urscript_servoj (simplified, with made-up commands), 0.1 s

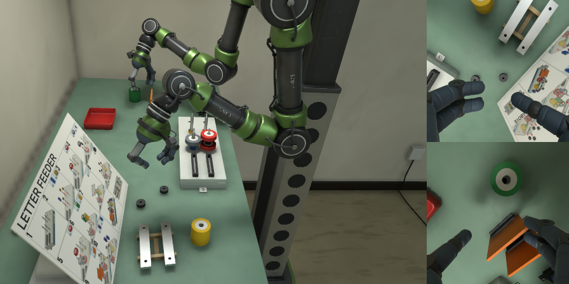R joints 36 3 107 41 -103 106, 441 -395 107, -1 1 -100, -64 -77 0, 72, tips 0 -45 145, 12 44 147, -12 43 147. L joints 0 -20 141 -21 -86 -152, 362 258 177, 0 0 -100, 84 54 0, 32, tips 0 25 130, 12 -24 131, -12 -24 131. Torso joints 681. Base. Camera 324 1027 773, -13 -82 -55, -99 9 9
right: servoj([0.6298, 0.0478, 1.8678, 0.7229, -1.7993, 1.8517])
right: rq_move(110)
right: set_thumb([0.000, -0.045, 0.145])
right: set_index([0.012, 0.044, 0.147])
right: set_middle([-0.012, 0.043, 0.147])
left: servoj([-0.0057, -0.3459, 2.4575, -0.3610, -1.5049, -2.6523])
left: rq_move(191)
left: set_thumb([0.000, 0.025, 0.130])
left: set_index([0.012, -0.024, 0.131])
left: set_middle([-0.012, -0.024, 0.131])
set_torso([0.681])
set_base([0.000, 0.000, 0.0000])

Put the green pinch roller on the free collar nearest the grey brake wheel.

right: servoj([0.6708, 0.1581, 1.6982, 0.6930, -1.6829, 1.8858])
right: rq_move(109)
right: set_thumb([0.000, -0.045, 0.146])
right: set_middle([-0.012, 0.044, 0.147])
left: rq_move(190)
left: set_index([0.012, -0.025, 0.131])
set_base([0.000, 0.000, 0.0001])
